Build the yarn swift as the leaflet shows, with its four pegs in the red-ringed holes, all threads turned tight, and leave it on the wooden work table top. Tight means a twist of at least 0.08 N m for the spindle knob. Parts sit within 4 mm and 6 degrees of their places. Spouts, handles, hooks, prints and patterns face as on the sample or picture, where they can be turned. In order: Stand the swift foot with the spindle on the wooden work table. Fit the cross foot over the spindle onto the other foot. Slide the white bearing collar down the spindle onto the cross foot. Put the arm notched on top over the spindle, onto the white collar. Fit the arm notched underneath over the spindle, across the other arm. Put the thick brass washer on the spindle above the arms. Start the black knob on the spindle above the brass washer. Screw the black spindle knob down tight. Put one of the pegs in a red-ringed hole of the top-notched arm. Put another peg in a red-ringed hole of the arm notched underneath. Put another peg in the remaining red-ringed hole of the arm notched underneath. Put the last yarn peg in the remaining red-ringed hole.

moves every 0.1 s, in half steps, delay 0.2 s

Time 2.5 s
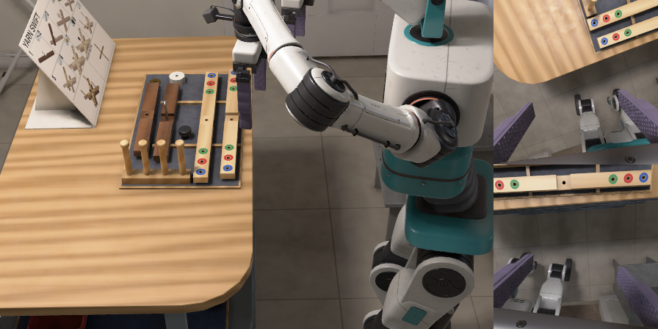C540 R522765673500600500522500597128e573710728 L496744584500600500522500597128e523691515

hold
L502500492500498500500
L505500480500492500500
L507500456500484500500
L512500429500476500500
L517500409500470500500
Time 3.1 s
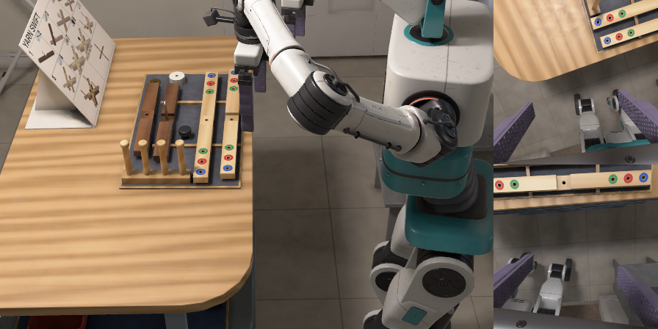C540 R522765673500600500522500597128e573710728 L497744581500600500518500598128e524691513

L520500399500466500500e547526419
L520500393500464498500e554530423
L520500393498462498500
L520500393498462500500
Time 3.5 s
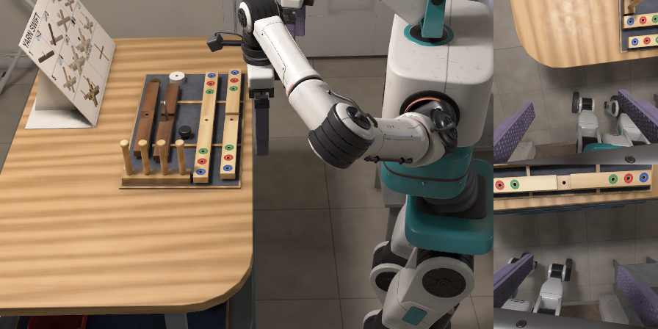C540 R522765673500600500522500597128e573710728 L501744560500600501495499600128e532696498

L520500393498464500500
L519500403498466498500
L515500417498472498500e544530463
L512498431498476500500e551508473
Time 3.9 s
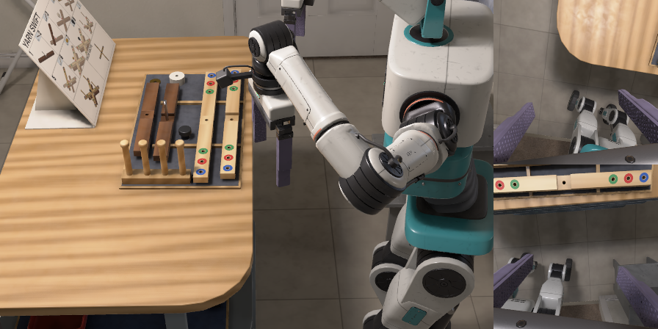C540 R522765673500600500522500597128e573711728 L505744537500600501467499594128e543707482

L509498449498482500500e545498481
L506498466498488500500e529496490
L503500484
hold
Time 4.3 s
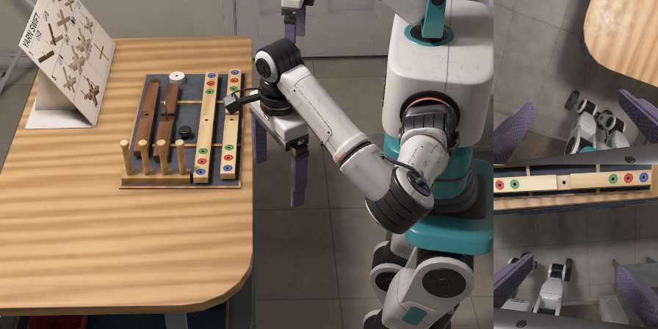C540 R523765673500600500522500597128e573710728 L508744524500600501452499588128e553711476

L500500500
hold
B500500501
B503500508
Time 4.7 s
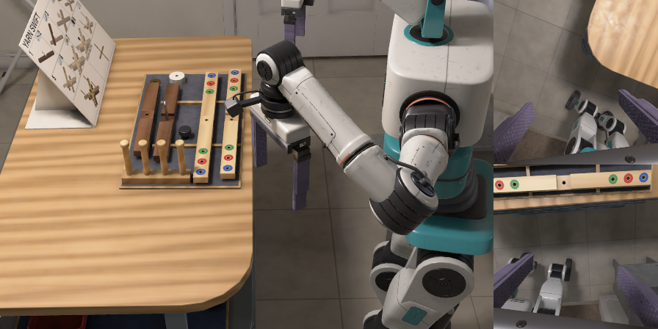C540 R522765673500600500522500597128e573710728 L508744523500600500451500587128e555711475

B507500521
L498500498 B511500535
B515501547
R498500498 B518501557
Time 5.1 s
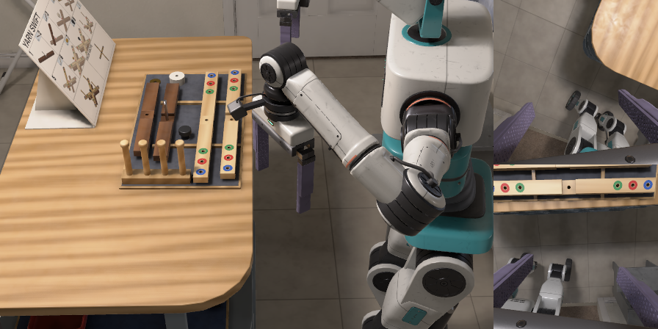C540 R518765670500600500518500598128e568710727 L510744519500600500447500585128e557711474

B520501565
B522501570
R500500498 B523502573
B524502573
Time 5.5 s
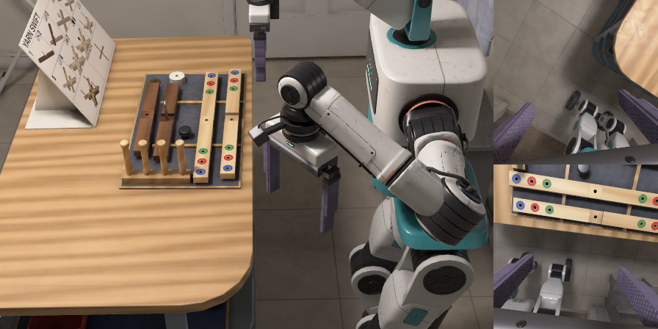C540 R498765654500600500500500600128e540710720 L518744504500600500433500574128e572711469

B523501571
B520501565
B517501557
B515501547
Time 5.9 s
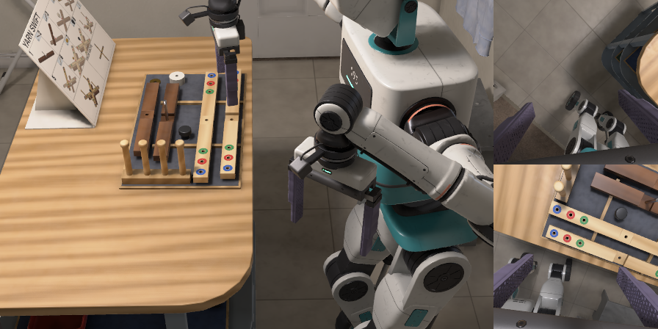C540 R479765630500600500478500598128e505710703 L531744488500600500418500558128e591712466

R502500502 B512501536
B507500522
B502500509
R500498504
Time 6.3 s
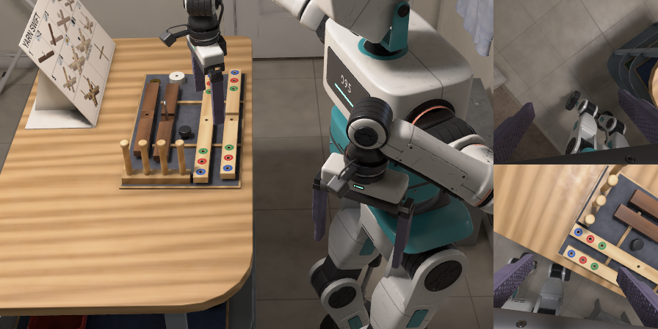C540 R470765614500600500465500594128e484710688 L540744480500600500411500546128e605711466

L500500502
hold
hold
hold
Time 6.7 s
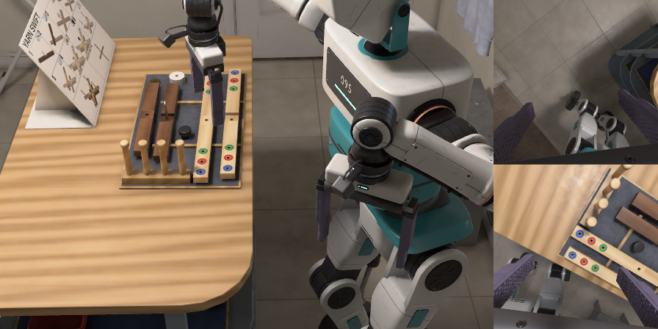C540 R470765614500600500465500594128e482710687 L541744480500600500411500546128e607711466

R496504508500506500460
R491508517500514500460
R486516531500528500460
R479522545500540500500
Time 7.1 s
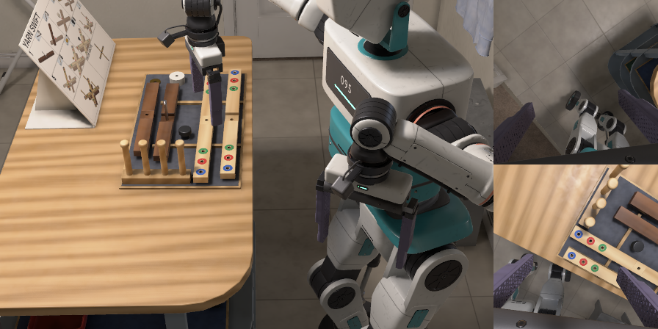C540 R469766615500600500468500595128e482711688 L541744480500600500411500546128e607711466

R473526558500548500460
R470528564500554500460
R468530564502556500460
R468530564502556500463
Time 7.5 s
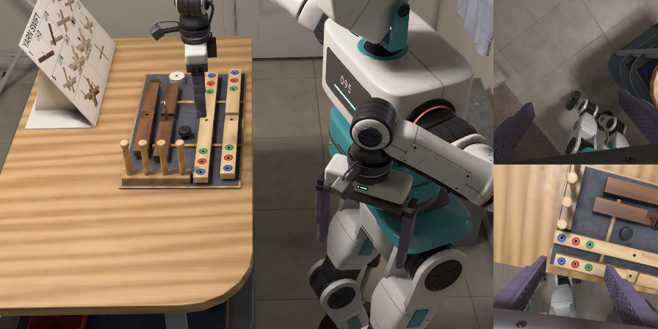C540 R464770625500600500499500600088e486715695 L541744480500600500411500546128e607711466

R470530566500556500500e530520538
R468530566500556500500
R468530564500556502500
R470530564502556502500
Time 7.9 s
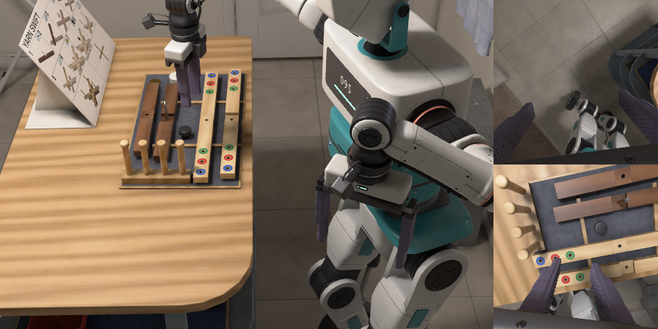C540 R457777640500600500541500591045e492720704 L541744480500600500411500546128e607711466

R468530566502556500500
R468530566500556500500
R468532564500556500500
R470530564500554500500
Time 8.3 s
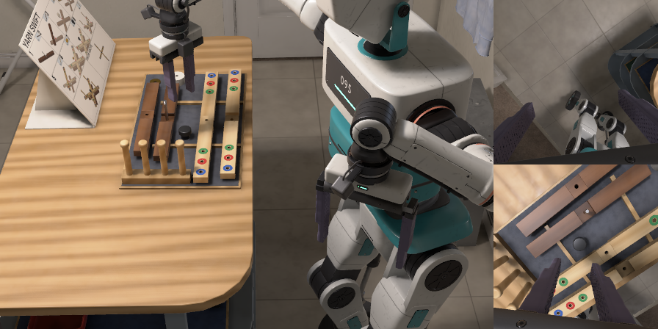C540 R450784654500600500576500565045e497726710 L541744480500600500411500546128e607711466

R468530564502554502500
R470530564502556502500
R471528558500550500500
R477524547500542500500
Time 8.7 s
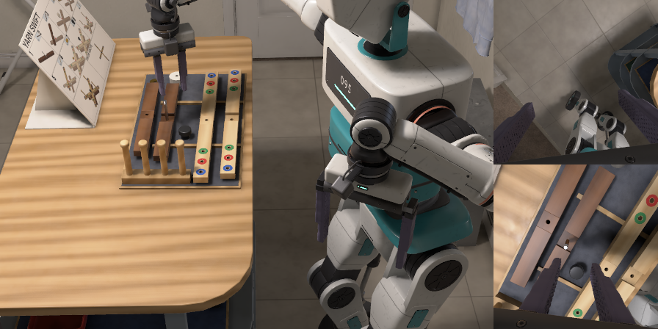C540 R443791668500600500596500528045e502729714 L541744480500600500411500546128e607711466

R482518533502530502500
R489512523502518502500
R495506512500510500500
R498502504
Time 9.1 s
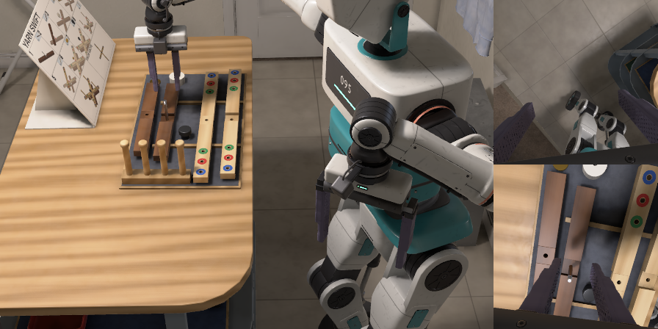C540 R438796678500600500600500500045e503731715 L541744480500600500411500546128e607711466

R498502500
hold
R500500500
hold
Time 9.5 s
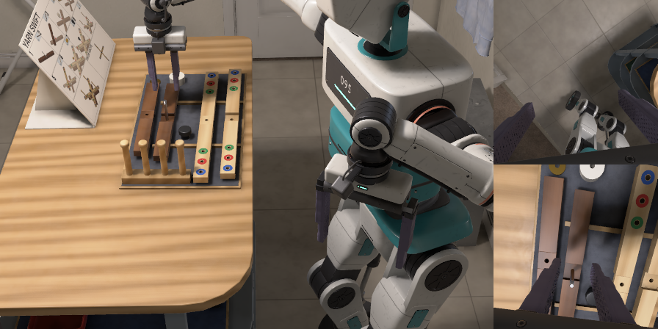C540 R438796679500600500600500497045e503732715 L541744480500600500411500546128e607711467

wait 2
R500510500
R500522500
R500544502
R500562500e500502498
R500570500
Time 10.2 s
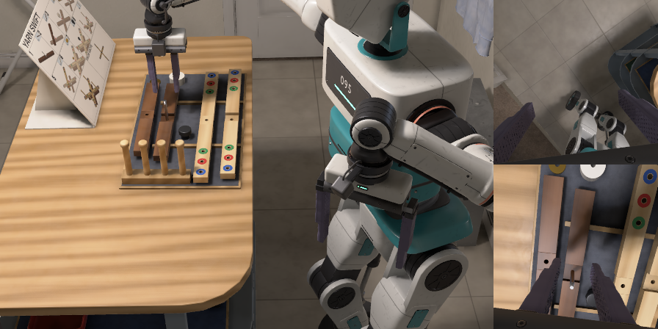C540 R438798679500600500600500497045e503732715 L541744480500600500411500546128e607711467

R498564500500502502500
R500550502
R500530500
R500514498
